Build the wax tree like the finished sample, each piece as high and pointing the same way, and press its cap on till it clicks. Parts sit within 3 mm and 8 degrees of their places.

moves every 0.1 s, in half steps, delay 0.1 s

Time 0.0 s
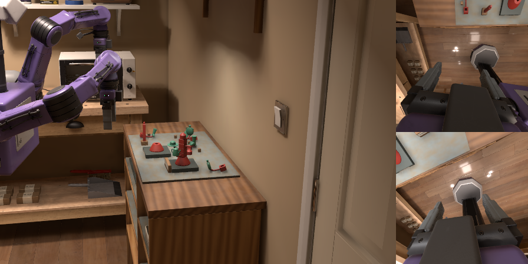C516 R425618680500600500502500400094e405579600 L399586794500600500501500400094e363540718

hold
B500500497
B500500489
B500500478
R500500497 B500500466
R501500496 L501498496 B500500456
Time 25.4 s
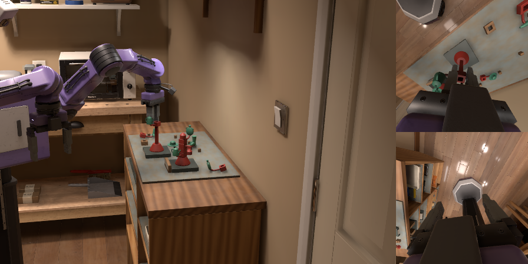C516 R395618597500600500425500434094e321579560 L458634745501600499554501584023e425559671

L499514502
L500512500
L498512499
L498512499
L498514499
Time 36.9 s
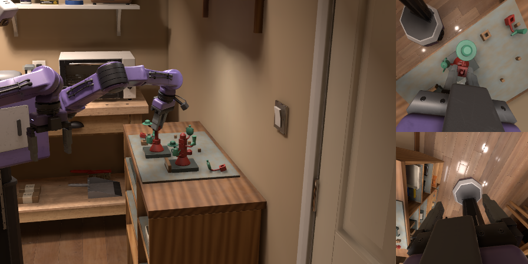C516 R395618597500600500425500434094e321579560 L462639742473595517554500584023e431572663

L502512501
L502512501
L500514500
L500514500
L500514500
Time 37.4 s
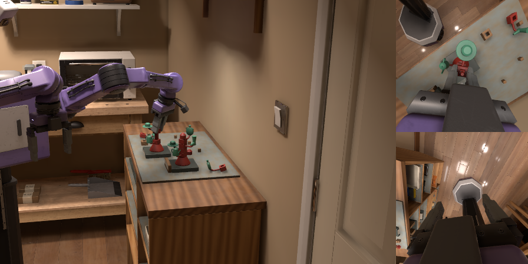C516 R395618597500600500425500434094e321579560 L462642742473595517554500584023e432573664

L500512500
L500514500
L500514500
L500514500
L500514500
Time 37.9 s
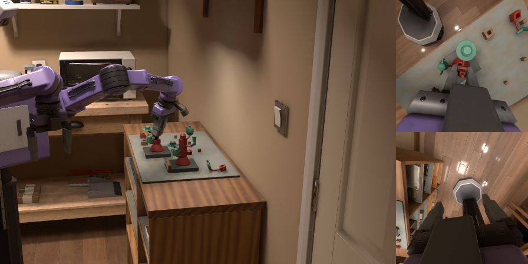C516 R395618597500600500425500434094e321579560 L462645742473595517554500584023e433574664

L500514500
L500514500
L500510500
hold
hold
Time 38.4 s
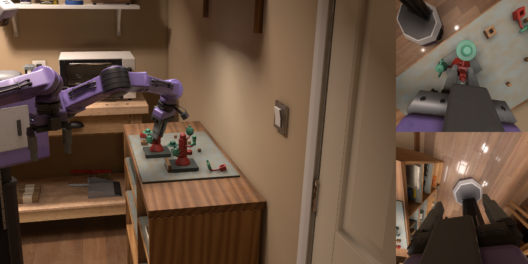C516 R395618597500600500425500434094e321579560 L462648742473595517554500584023e433575664

hold
L498500499500502500510
L498500499500502500509
hold
hold
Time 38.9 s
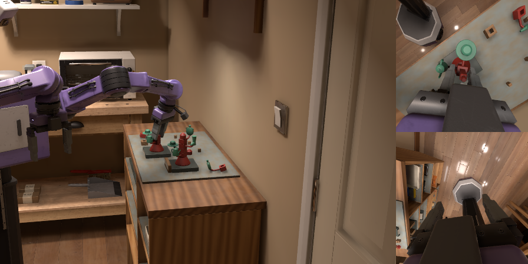C516 R395618597500600500425500434094e321579560 L462648742473595518555500584032e433575664

L499490502
L499474502e494494498
L500444500e489484498
L500412500e480470498
L499386504498516499500e470454500
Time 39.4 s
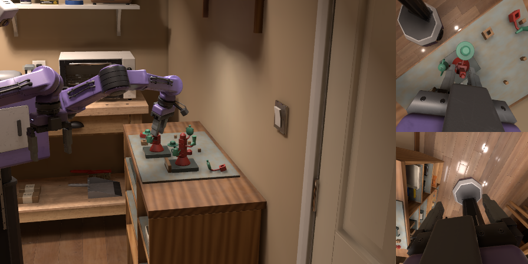C516 R395618597500600500425500434094e321579560 L462642742473595518555500584032e432574664

L497372516497546495500e460444500
L489390543492576493500e460440510
L478428576489598491500e471442530
L469480598487608494500
L467520607486612495500
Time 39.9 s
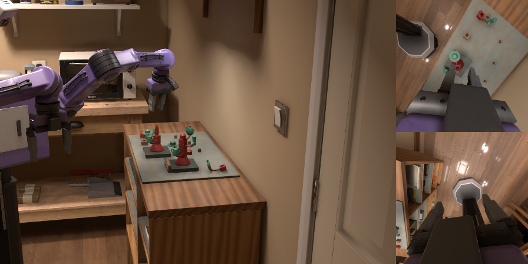C516 R395618596500600500425500434094e321579560 L460620751488597522587500549032e425562665

L467546604486614498500e495448597
L467554598486614501500e494454612
L465556594487614502500e492462627
L465554594486614504500e487472638
L462558597486614507500e496492641
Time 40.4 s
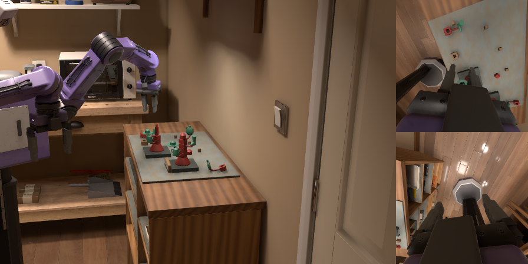C516 R395618597500600500425500434094e321579560 L452629773504599513593500464032e423551688

L460564600488614511500e524528627
L461572596492608512500e545560606
L464578586495598512500e551576590
L473576564498576509500e541570568
L483564538498550506500e527550545
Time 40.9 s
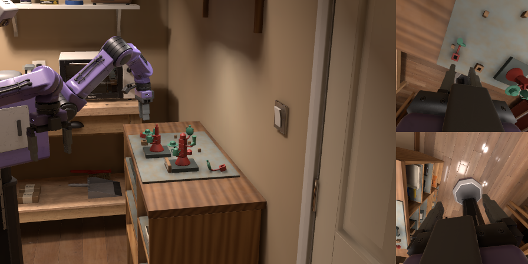C516 R395618597500600500425500434094e321580560 L444644794502600501537500407032e428557715

L490544518500528503500
L496522505
hold
hold
hold
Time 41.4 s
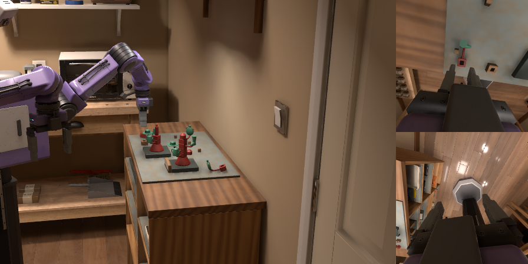C516 R395618597500600500425500434094e321579560 L442651798500600500520500402032e432564721

hold
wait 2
L500512500
L499528502500498500500
L497546500
L497556500
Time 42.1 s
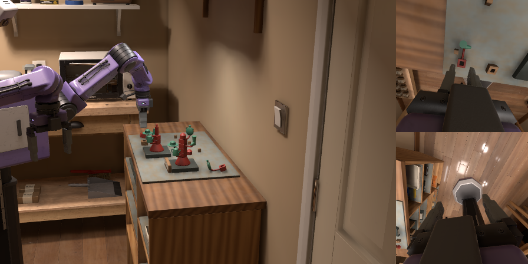C516 R395618597500600500425500434094e321579560 L443653798500600500521500402032e432564722

L497552500
L500538500
L500520500
L500508500
hold
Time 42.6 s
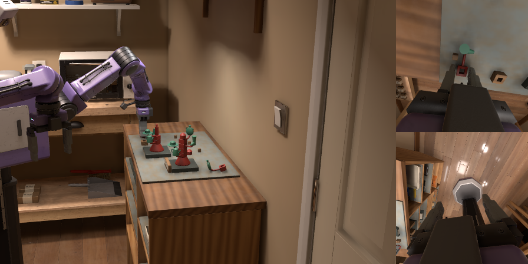C516 R395618597500600500425500434094e321579560 L442663798500600500521500402032e433568725

hold
hold
L500500500500500500481
hold
hold
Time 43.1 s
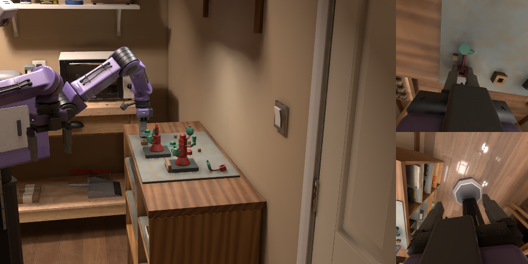C516 R395618597500600500425500434094e321579560 L442663798500600500521500402023e433568725

hold
L498490499
L498476499
L501452496500506497500
L502424491501516493500e485464471
L508404475501526490500
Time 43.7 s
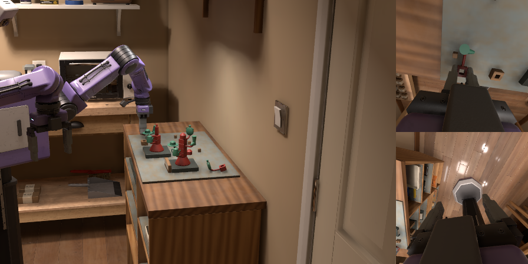C516 R395618597500600500425500434094e321579560 L443658797501600500520500402023e432566723

L516396455502534486500
L525406429500538484500
L532426406499542483500
L537448391497544482500e459448419
L541464384495546482500e458456423
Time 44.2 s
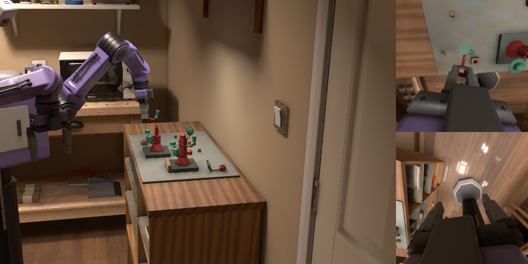C516 R395618597500600500425500434094e321579560 L447638784513599499492500400023e425553710

L544472381495546482500e456462429
L545474380493546483500e452464436
L542474383493542483500e451468444
L540474386492538485500e453474451
L535478403492532488500e459482459
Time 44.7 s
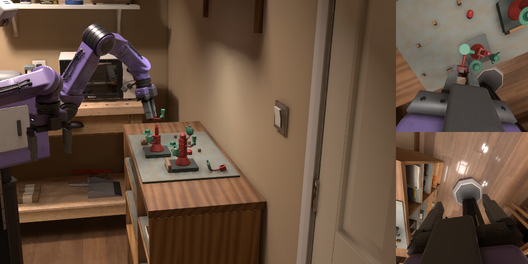C516 R395618597500600500425500434094e321579560 L456632758524597490459500409023e415544694

L528484423494524492500e470488471
L521488446495516496500e479492481
L513492464497510497500e485494487
L507496477e491498492
Le495498496
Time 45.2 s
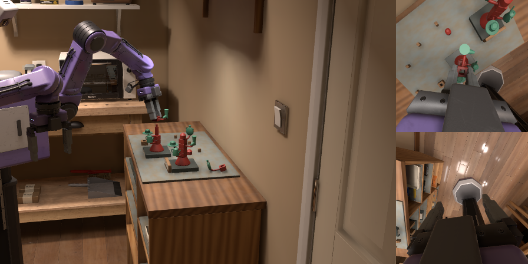C516 R395618597500600500425500434094e321579560 L462629743527595483446500416023e409541687

L501498496498500499500
hold
hold
hold
hold
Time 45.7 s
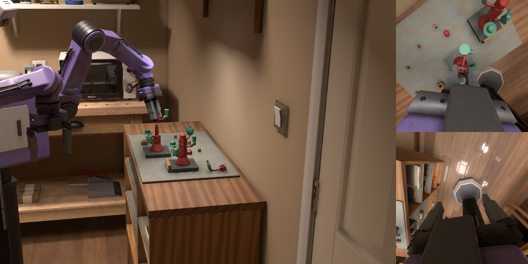C516 R395618597500600500425500434094e321579560 L462628742527595482445500416023e408541687

hold
L500502500
L502506501
L502510501502500501500
L503512500
L501512498
L501512498
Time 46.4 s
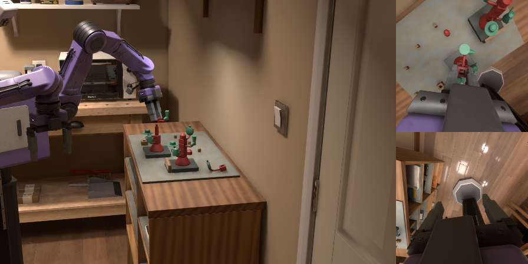C516 R395618597500600500425500434094e321579560 L462630742527595482446500416023e409541687

L500512500
L499514502
L499514502
L500514500
L500512500
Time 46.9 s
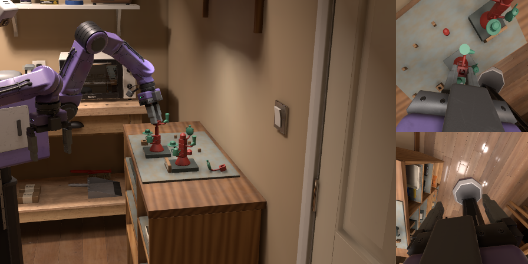C516 R395618597500600500425500434094e321579560 L462633742527595482445500416023e410542688

L500512500e510506498
L498512499
L498514499
L498514499
L500514500
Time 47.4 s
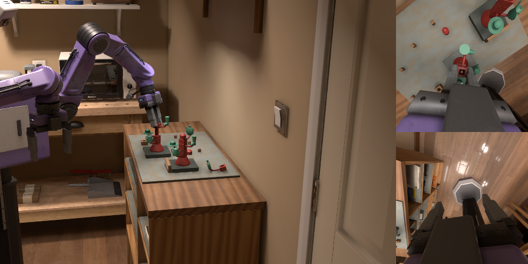C516 R395618597500600500425500434094e321579560 L462636742527595483445500416023e412543688

L500512500
L500512500
L498512499
L498512499
L497512500
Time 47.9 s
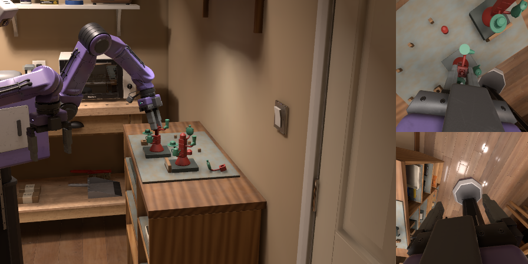C516 R395618597500600500425500434094e321579560 L462639742527595482445500416023e413543689

L499512502
L499514502
L500514500
L498514499
L498512499
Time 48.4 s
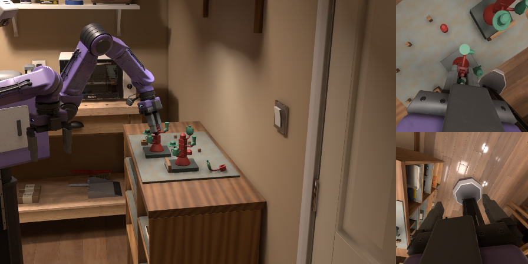C516 R395618597500600500425500434094e321579560 L462642742527595482445500416023e414544690

L498510499
hold
L500502500
hold
hold
